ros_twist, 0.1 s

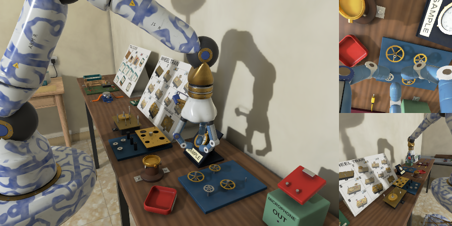R 484 -148 976, -1 0 -100, 95 -30 -1, 20, tips 0 -18 133, 15 9 133, -15 9 132. Base. Camera 189 -604 1303, 39 84 -38, 90 -43 -1

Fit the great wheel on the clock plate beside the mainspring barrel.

twist: {linear: {x: 0.003, y: 0.001, z: -0.161}, angular: {x: 0.00, y: 0.00, z: 0.00}}
gripper: {position: 0.020}
thumb: {thumb_x: 0.000, thumb_y: 0.000, thumb_z: 0.000}
index: {index_x: 0.000, index_y: 0.000, index_z: 0.000}
middle: {middle_x: 0.000, middle_y: 0.000, middle_z: 0.000}
cmd_vel: {linear: {x: 0.000, y: 0.000}, angular: {z: 0.00}}
